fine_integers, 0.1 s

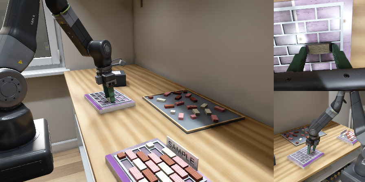R 446 143 43, 12 1 -99, 9 -100 0, 51. Base. Camera 191 -702 370, 40 86 -32, 90 -43 -2
44560,14279,4278,-31308,-1341,-1850,5129,0,0,0

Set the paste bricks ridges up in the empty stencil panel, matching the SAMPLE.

44631,14337,4917,-31306,-1343,-1853,5129,1,13,1
